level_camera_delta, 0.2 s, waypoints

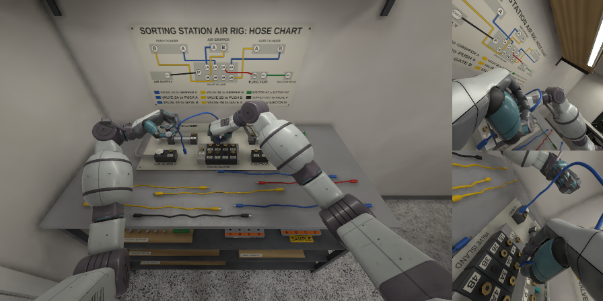R -32 561 638, -10 91 41, -99 -11 1, 2, tips 22 45 153, 33 67 154, 8 68 154. L -178 422 531, 92 20 -33, -37 21 -91, 0, tips 24 -47 134, 28 -65 136, 9 -56 78. Base. Head 0 45. Camera 663, 0 71 71, 100 0 0

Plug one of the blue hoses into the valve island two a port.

R498502502500500500498t501522492i497489495m500491496 L500500500t504477486i505521484m500500501
